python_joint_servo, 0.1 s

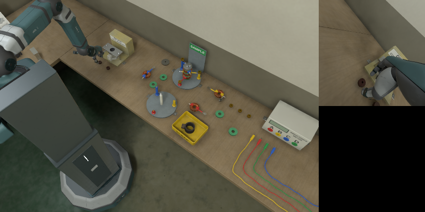R joints 68 84 90 -30 0, 277 -488 45, 0 0 -100, 38 -92 0, 27, tips 15 18 124, 15 75 125, 7 43 74. Torso joints 937. Base. Camera -831 28 1279, 39 -35 -85, -73 -68 -5
arm.servo_j([1.180, 1.458, 1.567, -0.529, -0.005])
arm.gripper.move(0.027)
arm.move_thumb(0.015, 0.018, 0.124)
arm.move_index(0.015, 0.075, 0.125)
arm.move_middle(0.007, 0.043, 0.074)
torso.move(0.937)
base.move(0.000, 0.000, 0.000)

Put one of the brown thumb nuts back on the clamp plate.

arm.servo_j([1.169, 1.502, 1.523, -0.529, -0.002])
arm.move_index(0.015, 0.076, 0.125)
arm.move_middle(0.007, 0.044, 0.074)
